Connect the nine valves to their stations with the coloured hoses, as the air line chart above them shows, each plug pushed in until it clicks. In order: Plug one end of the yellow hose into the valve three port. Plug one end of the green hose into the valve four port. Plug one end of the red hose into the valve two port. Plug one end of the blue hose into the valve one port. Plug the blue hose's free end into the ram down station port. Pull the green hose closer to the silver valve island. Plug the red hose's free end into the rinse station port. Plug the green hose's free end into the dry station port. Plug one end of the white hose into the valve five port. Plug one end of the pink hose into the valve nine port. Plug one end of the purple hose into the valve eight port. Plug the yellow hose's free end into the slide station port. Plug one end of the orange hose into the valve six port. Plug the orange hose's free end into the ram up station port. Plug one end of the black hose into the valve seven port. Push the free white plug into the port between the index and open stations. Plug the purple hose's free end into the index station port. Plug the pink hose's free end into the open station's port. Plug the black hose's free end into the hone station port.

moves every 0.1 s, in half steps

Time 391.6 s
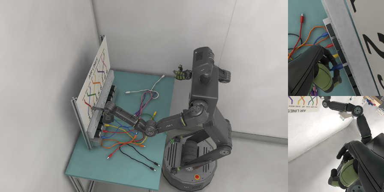C550 R556859611482402492453516413017t517524607i517569608m506544574r490540566l479539559e652892620 L423895535481561577511424563001t517465607i518442609m507455562r490457556l478458551e503872489

L511496496t504479486i505522484
L509496496t503483490i504518488m500499499r499499499l500499499
L506498499t502487492i503514491
Lt503484490i504517489
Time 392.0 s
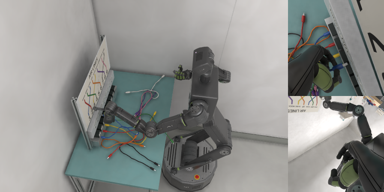C550 R556859611482402492453516413017t517524607i517569608m506544574r490540566l479539559e652892620 L424895534481561577511423563002t518465607i518442609m507454562r490456555l478458550e504873488

Lt503481488i504519487m500500501l500500501
Lt503479487i505521485r500500501
Lt504477484i506523482
L500496498t504473481i506526479
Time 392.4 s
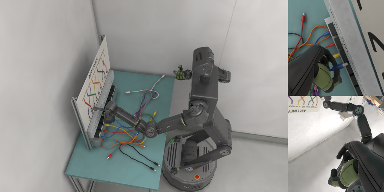C550 R556859611482402492453516413017t517524607i517569608m506544574r490540566l479539559e652892620 L424895534481561577511423563002t518465607i518442609m507454563r489456555l477457551e504873488

L498492498l501501500
L496492499
L494496501
L492498501
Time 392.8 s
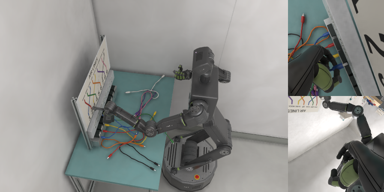C550 R556859611482402492453516413017t517524607i517569608m506544574r490540566l479539559e652892620 L423894534481561577511423563002t518465607i518442609m507454563r490456556l478458551e503872488

L492496501
L494496499
hold
hold
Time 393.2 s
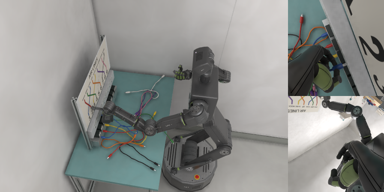C550 R556859611482402492453516413017t517524607i517569608m506544574r490540566l479539559e652892620 L422894535481561577511423563002t518465607i518442609m507454563r490456556l478458551e503870489

hold
hold
hold
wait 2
L498498500500498502500
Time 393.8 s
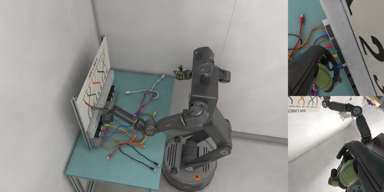C550 R556859611482402492453516413017t517524607i517569608m506544574r490540566l479539559e652892620 L422894535481561577511423563002t518465607i518442609m507454563r490456556l478458551e503870489

L494500501503498504500
L490500502509496503500
L486498502516496501500
L486496502520496498500
